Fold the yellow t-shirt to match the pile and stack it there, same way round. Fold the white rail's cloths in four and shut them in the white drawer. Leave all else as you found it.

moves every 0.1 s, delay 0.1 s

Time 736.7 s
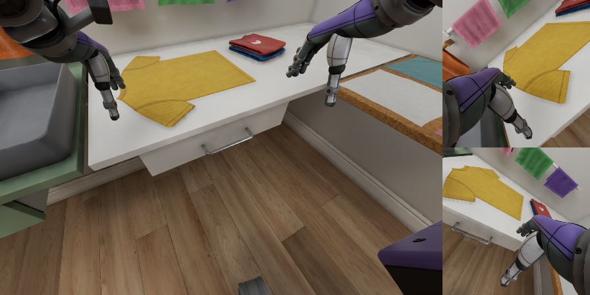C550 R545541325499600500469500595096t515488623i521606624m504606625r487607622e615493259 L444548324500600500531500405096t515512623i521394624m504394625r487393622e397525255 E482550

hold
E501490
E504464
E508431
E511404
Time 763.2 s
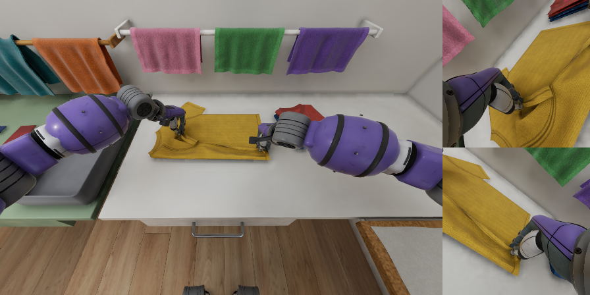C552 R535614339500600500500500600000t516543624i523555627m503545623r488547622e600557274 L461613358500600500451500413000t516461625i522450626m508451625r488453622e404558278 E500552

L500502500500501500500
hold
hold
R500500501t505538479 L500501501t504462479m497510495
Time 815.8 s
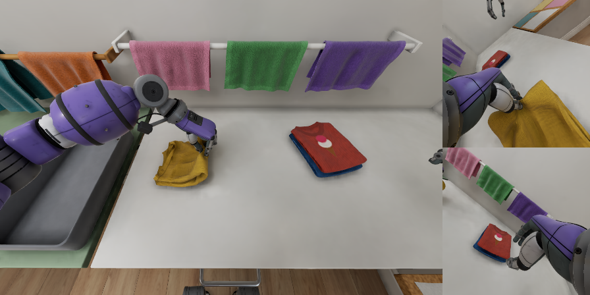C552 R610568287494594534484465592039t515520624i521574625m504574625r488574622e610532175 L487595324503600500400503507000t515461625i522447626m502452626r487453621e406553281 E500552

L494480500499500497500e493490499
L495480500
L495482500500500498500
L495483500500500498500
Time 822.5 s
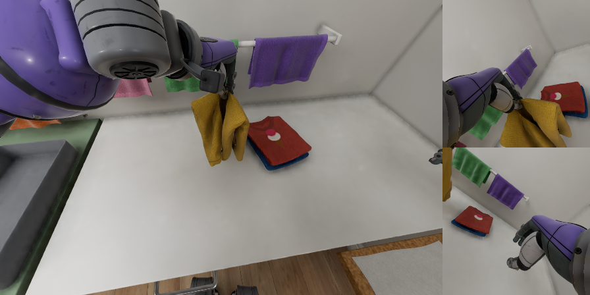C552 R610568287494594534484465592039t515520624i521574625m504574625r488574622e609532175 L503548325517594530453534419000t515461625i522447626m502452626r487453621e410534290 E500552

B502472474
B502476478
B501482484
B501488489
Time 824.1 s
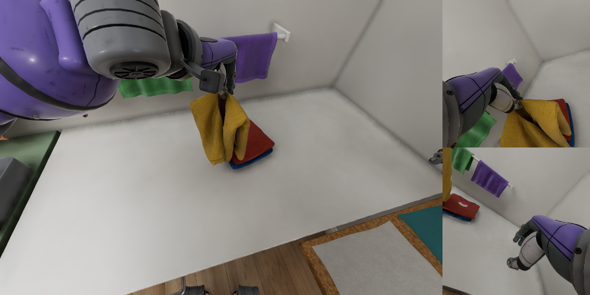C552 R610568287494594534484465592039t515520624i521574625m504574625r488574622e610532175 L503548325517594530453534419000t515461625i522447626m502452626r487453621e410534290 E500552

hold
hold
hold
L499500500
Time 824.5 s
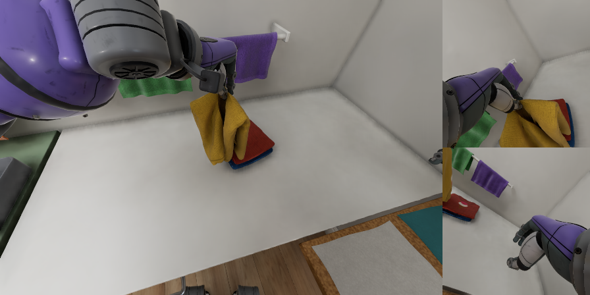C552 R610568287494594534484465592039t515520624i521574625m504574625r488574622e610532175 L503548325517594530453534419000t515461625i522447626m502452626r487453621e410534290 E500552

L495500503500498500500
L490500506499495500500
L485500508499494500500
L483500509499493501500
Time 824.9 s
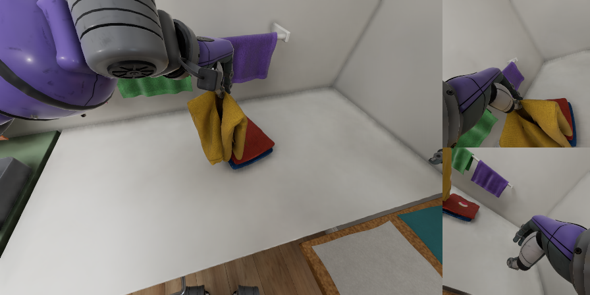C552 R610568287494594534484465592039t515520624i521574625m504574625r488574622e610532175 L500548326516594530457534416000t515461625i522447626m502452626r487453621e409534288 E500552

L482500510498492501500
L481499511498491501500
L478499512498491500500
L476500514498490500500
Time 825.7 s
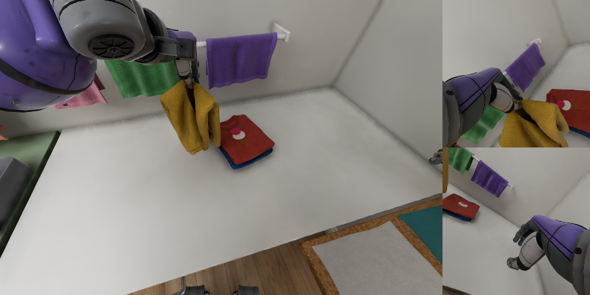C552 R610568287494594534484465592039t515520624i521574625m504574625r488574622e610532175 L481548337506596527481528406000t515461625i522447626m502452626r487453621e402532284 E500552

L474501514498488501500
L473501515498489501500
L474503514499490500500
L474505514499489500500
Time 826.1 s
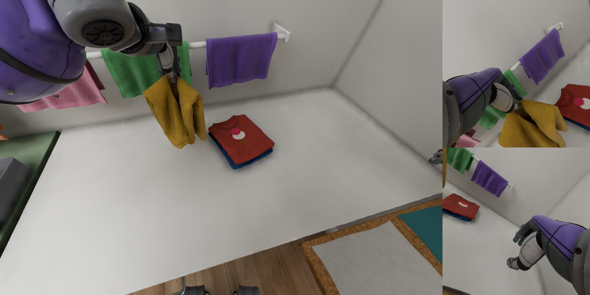C552 R610568287494594534484465592039t515520624i521574625m504574625r488574622e610532175 L468549344501597525498525403000t514461625i522447626m502452626r487453621e400532282 E500552

L476507514499489500500
L477507514499490500500
L478507512499491500500
L480508511499492500500e497499497
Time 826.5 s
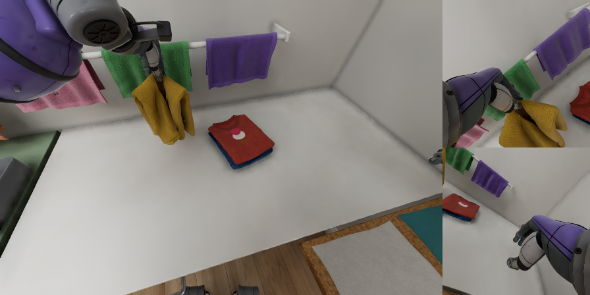C552 R610568287494594534484465592039t515520624i521574625m504574625r488574622e610532175 L459552349498597523511523403000t514461625i522447626m502451626r487453621e398533280 E500552

L482508510499493500500
L484507510499493500500
L486506508499494500500
L488506506499495500500
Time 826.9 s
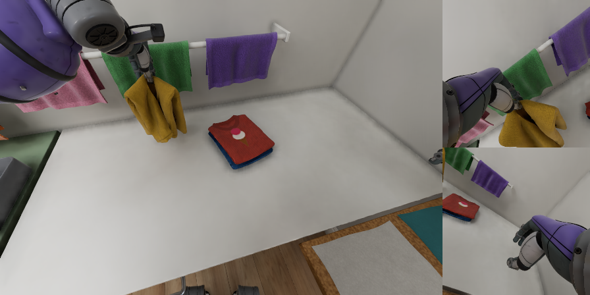C552 R610568287494594534484465592039t515520624i521574625m504574625r488574622e610532175 L452555353496598521522521405000t514461625i522447626m502451626r487453621e397534279 E500552

L493507503500496500500
L499509500500497500500
L502511499
L502513498500498500500
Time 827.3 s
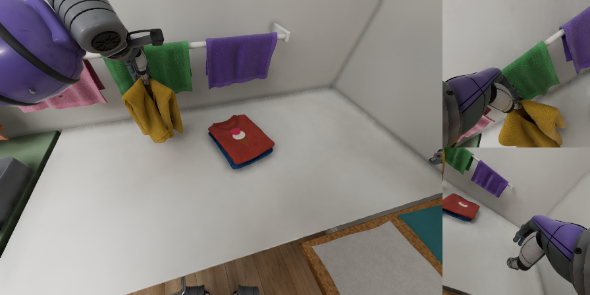C552 R610568287494594534484465592039t515520624i521574625m504574625r488574622e610532175 L449558354495598520527521406000t514461625i522447626m502451626r487453621e398535279 E500552

L502513496500498500500
L503513495500498500500
L503512494500498500500
L504512493500498500500
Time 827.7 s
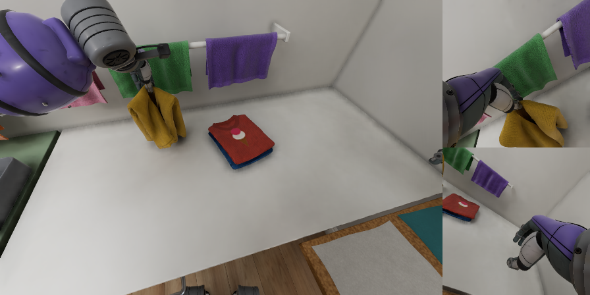C552 R610568287494594534484465592039t515520624i521574625m504574625r488574622e610532175 L450565352494598520530521407000t514461625i522447626m502451626r487453621e398538279 E500552

L506511491500498500500
L507511489500498500500
L508511486499498500500e502502501
L509510484500498500500
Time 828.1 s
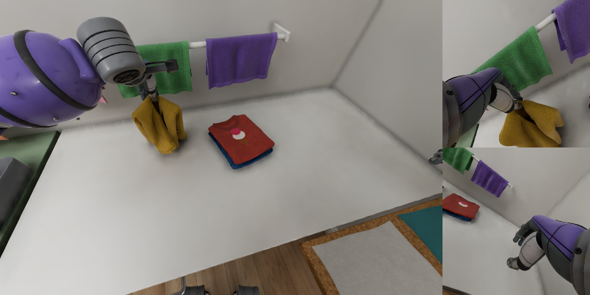C552 R610568287494594534484465592039t515520624i521574625m504574625r488574622e610532175 L453569348494598520532521408000t514461625i522447626m502451626r487453621e398540279 E500552

L510510484500498500500
L510512483499498500500
L509513484499498500500
L509514484500498500500
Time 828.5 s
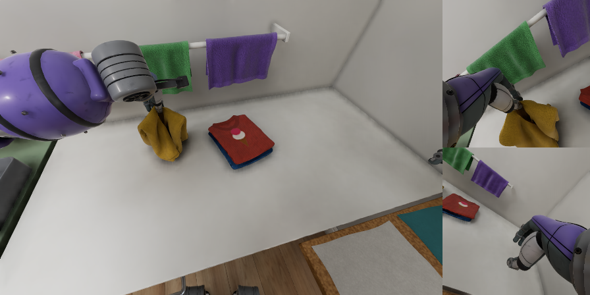C552 R610568287494594534484465592039t515520624i521574625m504574625r488574622e610532175 L457574341493598519535521409000t514461625i522447626m502451626r487453621e400543280 E500552

L509514484500498500500
L510514484500498500500
L510515485500497500500
L509516485
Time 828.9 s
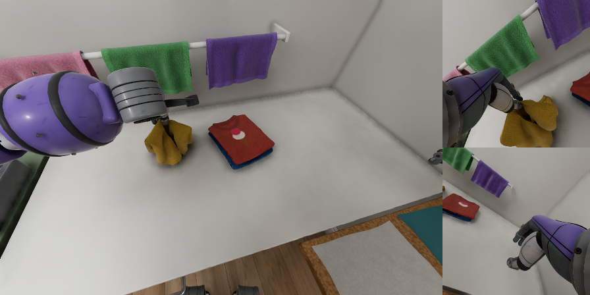C552 R610568287494594534484465592039t515520624i521574625m504574625r488574622e610532175 L461580335492598519537521410000t514461625i522447626m502451626r487453621e402548281 E500552

L509515485499498500500e506507503
L508515485499498500500
L508516486500498500500
L509517486499498500500
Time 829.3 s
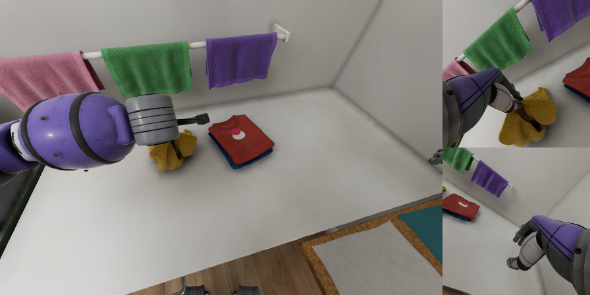C552 R610568287494594534484465592039t515520624i521574625m504574625r488574622e610532175 L465587328492598519541520411000t514461625i522447626m502451626r487453621e405551281 E500552

L508517486
L508516487499499500500
L507517487499499499500
L507517488499499499500
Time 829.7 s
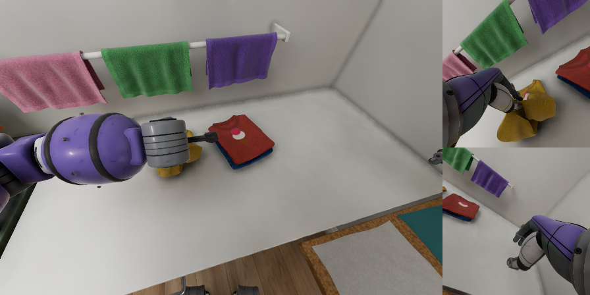C552 R610568287494594534484465592039t515520624i521574625m504574625r488574622e610532175 L468594322492598517542519411000t514461625i522447626m502451626r487453621e408557281 E500552

L507516489499499500500e506509501
L506516490499499500500e506507501
L505515491499499499500
L505515491499499499500
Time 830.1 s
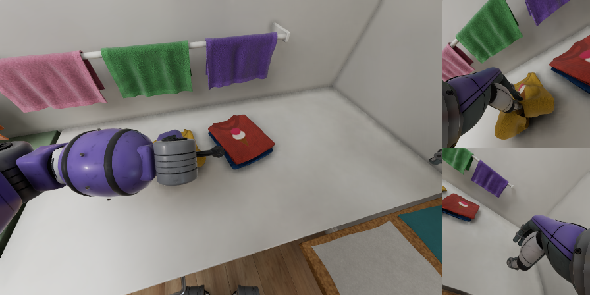C552 R610568287494594534484466592039t515520624i521574625m504574625r488574622e610532175 L470600318492598516544518412000t514461625i522447626m502451626r487453621e410560281 E500552

L505515492
L504515493498500500500
L504514494
L503513494499500499500
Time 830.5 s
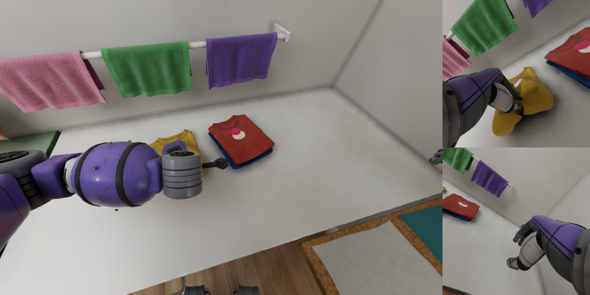C552 R610568287494594534484465592039t515520624i521574625m504574625r488574622e610532175 L472607314493599514544516412000t514461625i522447626m502451626r487453621e412564280 E500552

L503512494
L503512495499500499500
L503511496
L502509497
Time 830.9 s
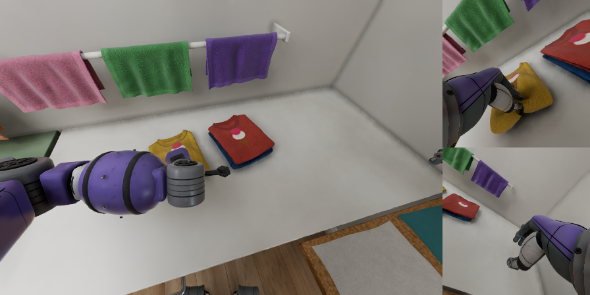C552 R610568287494594534484465592039t515520624i521574625m504574625r488574622e610532175 L474612312494599513544514412000t514461625i522447626m502451626r487453621e413567278 E500552

L501505498
hold
hold
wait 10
L499495502e498494503
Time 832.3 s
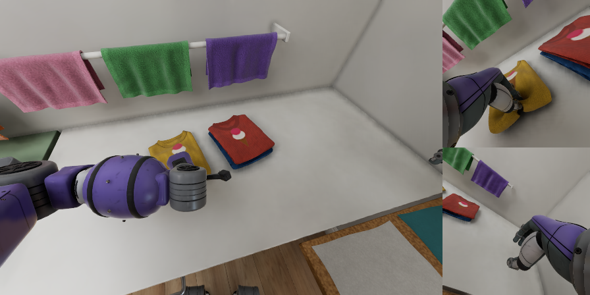C552 R610568287494594534484465592039t515520624i521574625m504574625r488574622e610532175 L474614311494599513544514412000t514461625i522447626m502451626r487453621e413568278 E500552

L498490504499501500500
L497486505
L497485505500502500500
L497483505500502500500
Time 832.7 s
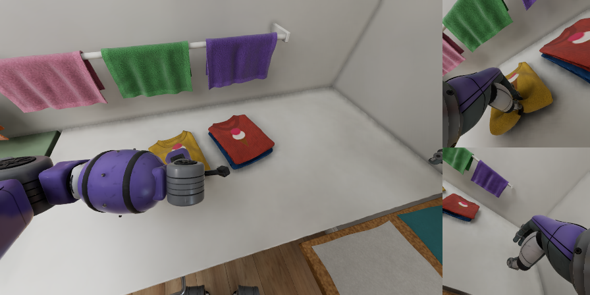C552 R610568287494594534484465592039t515520624i521574625m504574625r488574622e610532175 L473608313494599512543514411000t514461625i522447626m502451626r487453621e411564279 E500552

L497483505500502500500
L497481506500502500500
L497480506500502500500
L497479507500502500500e495486505
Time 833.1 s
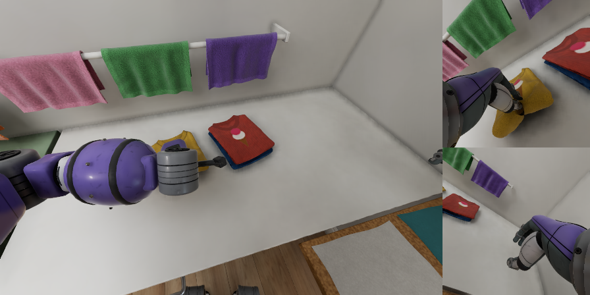C552 R610568287494594534484465592039t515520624i521574625m504574625r488574622e610532175 L472602315495599513540514410000t514461625i522447626m502451626r487453621e409561280 E500552

L497479507500502500500
L497477506500502500500
L498476506500502501500
L498474506501502501500
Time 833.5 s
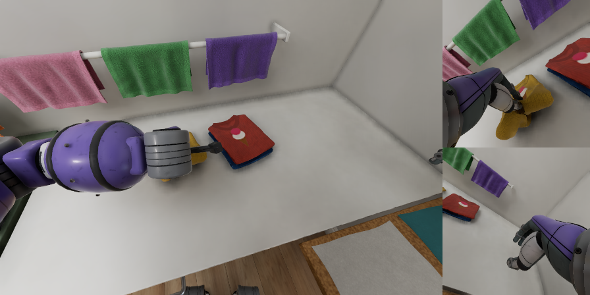C552 R610568287494594534484465592039t515520624i521574625m504574625r488574622e610532175 L470591318495599513537514408000t514461625i522447626m502451626r487453621e408555282 E500552

L499474506501502500500e497484505
L498473506501502500500e496477506
L498472506501503501500e496472506
L498472506e495468506
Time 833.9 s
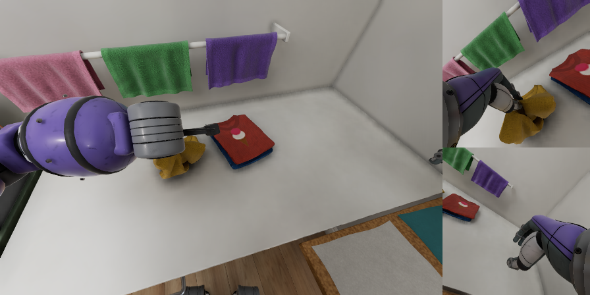C552 R610568287494594534484465592039t515520624i521574625m504574625r488574622e610532175 L470581321495599514535515407000t514461625i522447626m502451626r487453621e406546284 E500552

L498472507501502500500e495464504
L499471508501503500500e496462503
L499470508e496462501
L501470509500502500500e497462500
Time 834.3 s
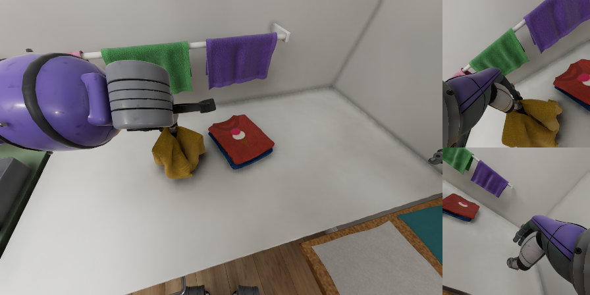C552 R610568287494594534484466593039t515520624i521574625m504574625r488574622e610532175 L469569324495599516531517406000t514461625i522447626m502451626r487453621e404530286 E500552

L504468510501502500500e502467501
L507468511501502501500e506473503
L510467512501502501500e511471504
L513471512501502500500e512475505
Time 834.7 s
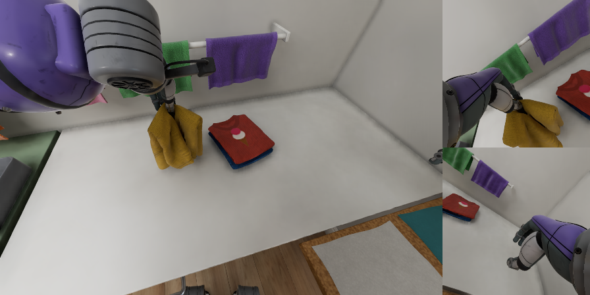C552 R610568287494594534484465592039t515520624i521574625m504574625r488574622e610532175 L471555328494598517528518406000t514461625i522447626m502451626r487453621e407517287 E500552

L515474514502502500500e514482506
L516481515502502500500
L515487516
L517492517501500500500
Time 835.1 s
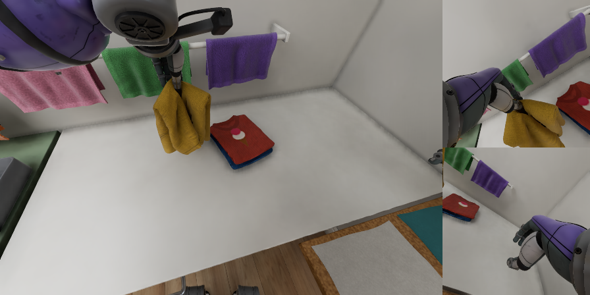C552 R610569287494594534484465592039t515520624i521574625m504574625r488574622e610532175 L478546334495598519526520405000t514461625i522447626m502451626r487453621e413512290 E500552

L518494518502500500500
L520496520
L521497521502499501500
L521497521
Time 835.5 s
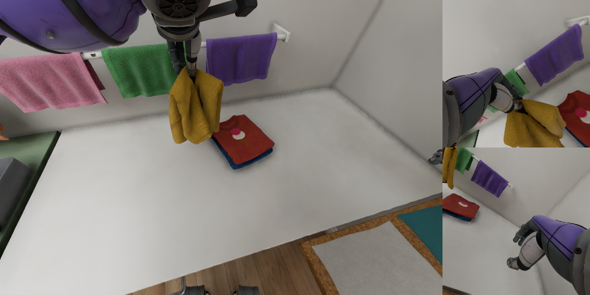C552 R610569287494594534484466592039t515520624i521574625m504574625r488574622e610532175 L487543344494598521526522406000t514460625i522447626m502451626r487453621e423511294 E500552

L521497521e525495508
L520498522502499500500
L520498523
L518499521
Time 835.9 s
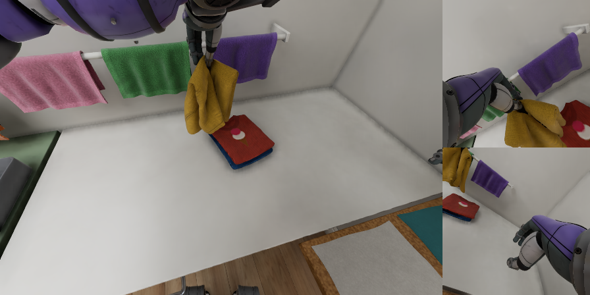C552 R610569287494594534484466592039t515520624i521574625m504574625r488574622e610532175 L494542352493597523527524407000t514460625i522447626m502451626r487453621e433510298 E500552

L517499520501500500500
L514499519502499500500
L513500519
L511501518
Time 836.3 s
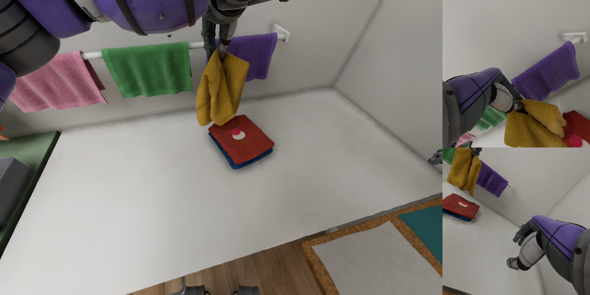C552 R610569287494594534484466592039t515520624i521574625m504574625r488574622e610532175 L501542361493597524528525407000t514460625i522447626m502451626r487453621e442511299 E500552

L509503518501500500500
L508504518502499500500
L508505517
L507506515
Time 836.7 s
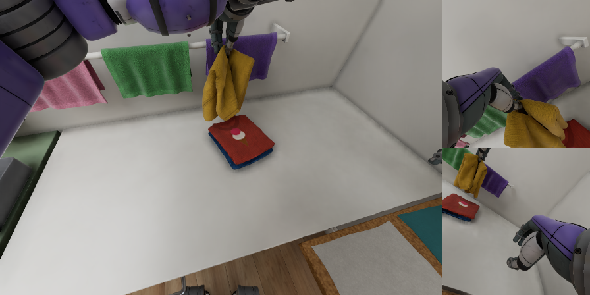C552 R610569287494594534484466592039t515520624i521574625m504574625r488574622e610532175 L506544369492597525529526408000t514460625i522447626m502451626r487453621e449512300 E500552

L505506514
L505506513
L504505512501499501500
L502503507
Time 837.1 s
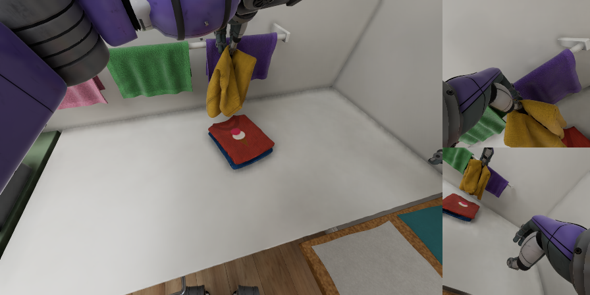C552 R610569287494594534484465592039t515520624i521574625m504574625r488574622e610532175 L508546374492596525529526408000t514460625i522447626m502451626r487453621e454514301 E500552

hold
L500500500
hold
hold
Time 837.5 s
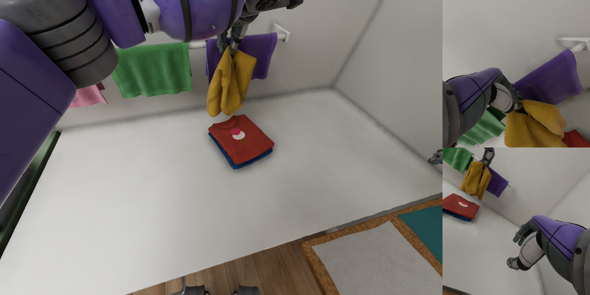C552 R610569287494594534484465592039t515520624i521574625m504574625r488574622e610532175 L508546376491596526530527408000t514460625i522447626m502451626r487453621e455514301 E500552

hold
hold
hold
hold
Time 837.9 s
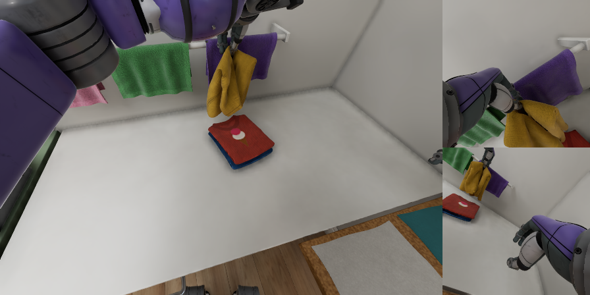C552 R610569287494594534484465592039t515520624i521574625m504574625r488574622e610532175 L508546376491596526530527408000t514460625i522447626m502451626r487453621e455514301 E500552

hold
hold
hold
hold
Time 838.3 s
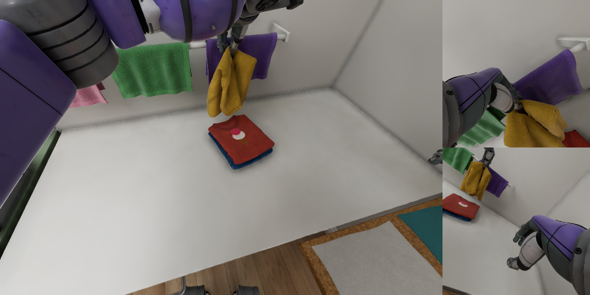C552 R610569287494594534484465592039t515520624i521574625m504574625r488574622e610532175 L508546376491596526530527408000t514460625i522447626m502451626r487453621e455514301 E500552

hold
hold
hold
hold
